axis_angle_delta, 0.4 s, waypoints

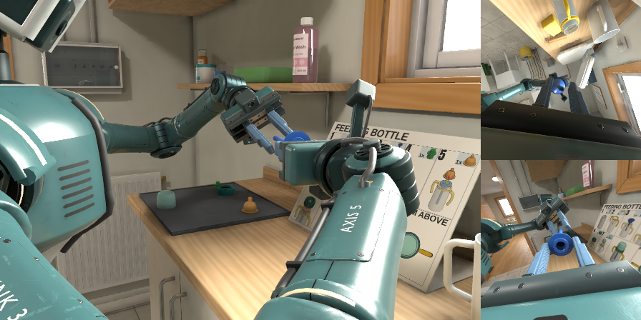R 437 -52 1153, 0 100 0, 100 0 1, 45. L 438 43 1152, 24 -88 -40, 86 0 51, 31. Base. Camera 230 -571 1244, 22 96 -19, 97 -22 0

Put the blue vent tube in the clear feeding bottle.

right position: 0.0 0.0 0.0; gripper: 4.0
left position: -0.2 0.8 0.3; rotation: 0.36 0.20 -0.91 0.1; gripper: 3.6
base: 0.0 0.0 0.0
